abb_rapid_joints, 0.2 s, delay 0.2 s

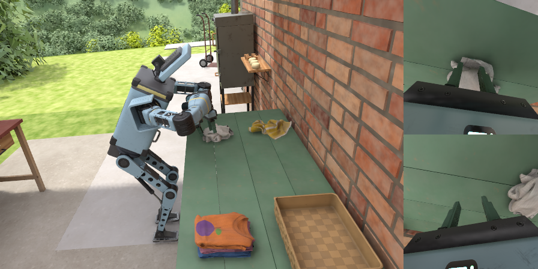R joints 128 55 -87 129 -90 97 -127, 426 -240 952, 15 -9 -98, -33 93 -13, 48. L joints 110 7 -96 123 61 -98 115, 355 -24 829, 32 0 -95, 1 100 0, 35. Torso joints 365. Base. Camera 381 -1815 1717, -1 89 -45, 100 -3 -9
T_ROB_R: MoveAbsJ [128.3,55.4,-87.2,129.2,-90.1,96.7,-126.8], vmax, fine, tool0;
T_ROB_R: g_MoveTo 48.4;
T_ROB_L: MoveAbsJ [110.1,7.1,-95.9,123.1,61.1,-97.7,115.0], vmax, fine, tool0;
T_ROB_L: g_MoveTo 35.3;
Set_torso [365.3];
Set_base [0.0,0.0,0.0];

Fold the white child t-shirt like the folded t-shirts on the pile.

T_ROB_L: MoveAbsJ [108.9,7.6,-95.9,121.2,61.9,-96.3,113.4], vmax, fine, tool0;
Set_base [0.1,0.2,0.0];
